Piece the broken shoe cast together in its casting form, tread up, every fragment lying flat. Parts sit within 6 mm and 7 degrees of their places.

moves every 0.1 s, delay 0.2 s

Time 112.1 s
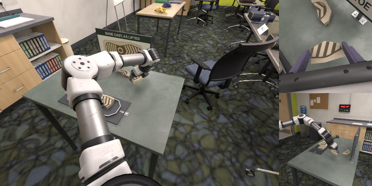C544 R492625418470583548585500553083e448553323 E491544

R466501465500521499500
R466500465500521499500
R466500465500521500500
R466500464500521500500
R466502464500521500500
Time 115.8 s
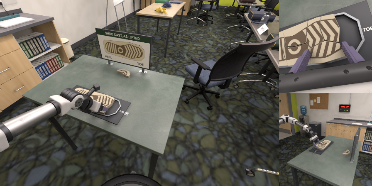C544 R445637371516582554591509459091e406562257 E491544

R498500501
R497500501
R497500501
hold
hold
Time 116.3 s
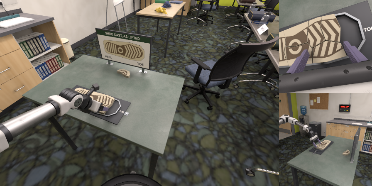C544 R445637371517582554591508459091e406563257 E491544

hold
R500495500
R500490499
R498484496499500498500
R496481492498500496500
R495478489497500495500
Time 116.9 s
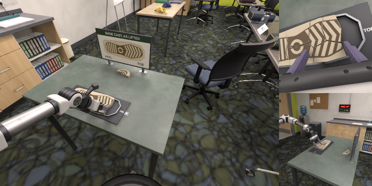C544 R444634371517582554591508459091e406561255 E491544

R495480489498500495500
R497487493499500496500
hold
hold
hold
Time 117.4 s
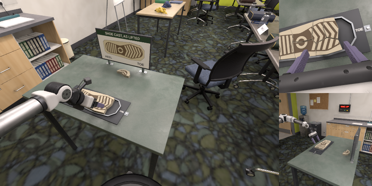C544 R442626366523583552591500459091e406561250 E491544

hold
Re499506500
Re497518499
Re495532497
Re495539497
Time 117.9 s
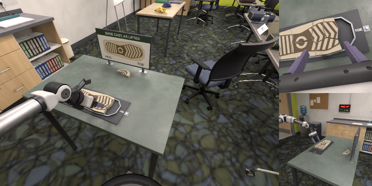C544 R442626366523583551591500459091e406564249 E491544

Re497537499
R501500501e498536501
Re500530502
hold
hold
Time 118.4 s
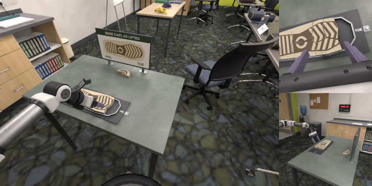C544 R442626366523583551591500459091e404581249 E491544

hold
hold
R502499504500498500476
R505498510501496500500
R509498521502492499500
R513497530504488499500
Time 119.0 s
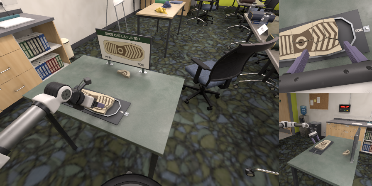C544 R443626367522583552592500461091e404583251 E491544

R517497538505484499500
R520497543506482499500
R521498546507481500500
R520498546507480500500
R520499545507480500500
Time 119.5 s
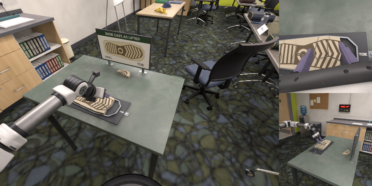C544 R451625385510578562599500484067e406581269 E491544

R521499545507480501500
R521500546507480502500
R521500546507481502500
R520501545507481502500
R521502545506480503500
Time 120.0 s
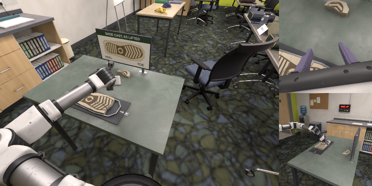C544 R462625407487571570598500518067e417585296 E491544

R521504545506480503500
R521506545506481504500
R520509544506481504500
R521510544506481504500e563503547
R520511540505482504500e566495542
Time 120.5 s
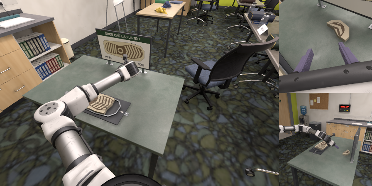C544 R473626430462562568587500549067e440588322 E491544

R516509535504484504500e564495533
R511505525503489503500e550497522
R507505515502493502500e534499512
R503503507e517499506
hold
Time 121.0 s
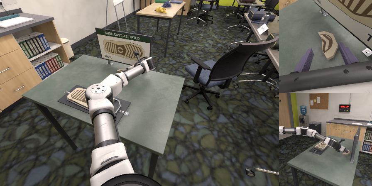C544 R481630447442555560572500570067e468586336 E491544

hold
hold
R496504503499501499497
R492508508497501498500
R487511512496501496500
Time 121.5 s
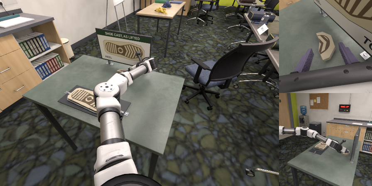C544 R482631448441555559571500570067e469586337 E491544

R486513514495502495500
R485513514496502495500
R486512513497502496500
R490509510498501498500
R494507506
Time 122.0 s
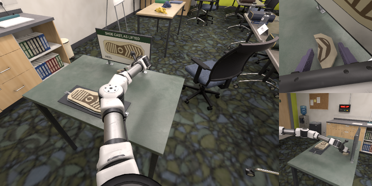C544 R475637455447563556573500569064e474589338 E491544

R498503503
R499501501
hold
R500500500500500500470
hold
hold
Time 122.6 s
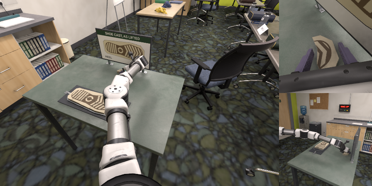C544 R473639457447564556573500568064e477590338 E491544

hold
hold
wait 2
R500498500
R500496500
R499495499
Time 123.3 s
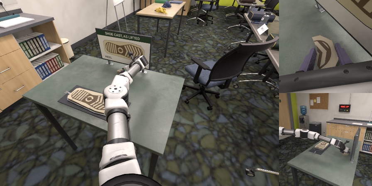C544 R473639457447564556573500568050e477590338 E491544

R499496497
R498497494
R497496492500501500500
R497492491500502500500
R498487490500504500500
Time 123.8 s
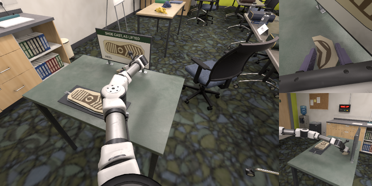C544 R473637455447564556573500568050e472589337 E491544

R499482483500508500500
R498480475500512500500
R497481466500515499500
R497483462499518499500
R497487460499519500500
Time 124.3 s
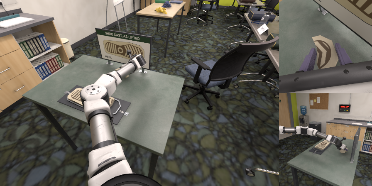C544 R472630446455564563581500558050e451584329 E491544

R497492459500519500500
R498496459500519499500
R498498459499519499500
R498499459499519500500e464494456
R497500459500519500500e467494455
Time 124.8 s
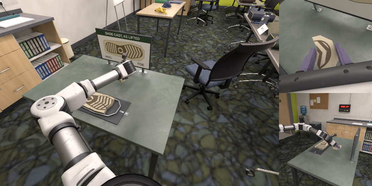C544 R470625426478564573596500529050e426581309 E491544

R497500459500519499500
R498499459500519499500
R498500459500519500500
R498501459500519500500e482485453
R497503459500519500500
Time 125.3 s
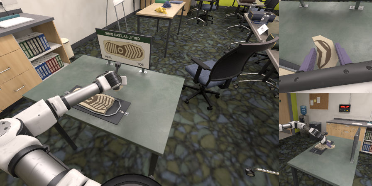C544 R468625405502564577600500497050e412579286 E491544

R497504459500519499500
R497506459499520499500
R498507459499520500500
R498507462500518500500e500469470
R498506468500515499500
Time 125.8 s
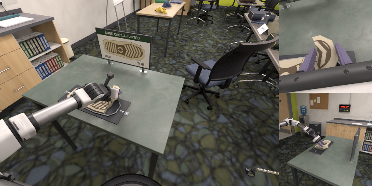C544 R467627384527565571594500465050e406567264 E491544

R497504478500510499500
R498503486500507500500
R500502493
hold
R500500500
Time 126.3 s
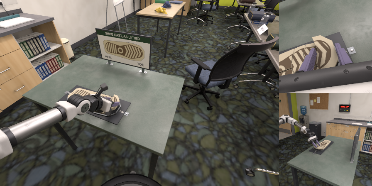C544 R466630372540565565585500447050e406564255 E491544

hold
hold
R500501500500500500504
R499503500499499500500
R499505499498499501500
R499506500497499502500
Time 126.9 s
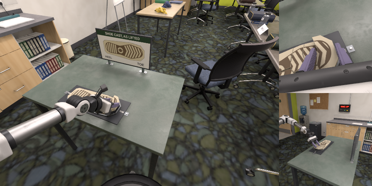C544 R465631372540565564585500447050e406564256 E491544

R500506500496500502500
R499505501
R497505501
R498505501499500500500
R499505500
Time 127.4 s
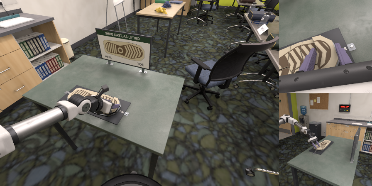C544 R465634372539569561585499447050e406563258 E491544

R500504500
R500503500
R500502501
R500501502501500501500
R501502501505500504500
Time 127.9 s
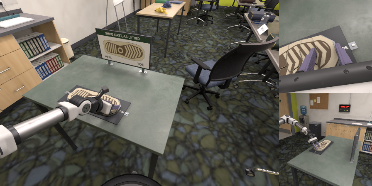C544 R465636372539569561585499447050e406564259 E491544

R502502500509500507500
R502502498509501507500e499505494
R502502498507501504510e497515491
R501501499504500502508
R501500499
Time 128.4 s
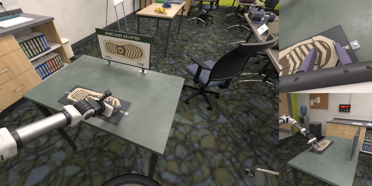C544 R465636372533565569584513448050e406565257 E491544

hold
hold
hold
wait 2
R500487500e503483501
R500475499500500500540e505470498
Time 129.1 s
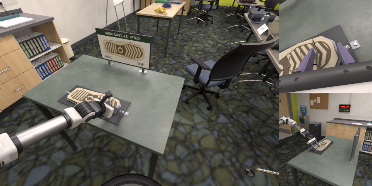C544 R465636372533564570584514448058e405567256 E491544

R501478496500500499540e505474496
R503489490500500498540e503485491
R505485479500500495540e505480480
R507471470499500493535e505482464
R509462465499501492500e503499451
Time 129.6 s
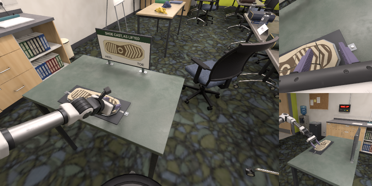C544 R466629369534564569585512448082e407556252 E491544

R510461466499501492500e503511450
R508462474499501494500
R505464483500501496500
R503477492
R501491497
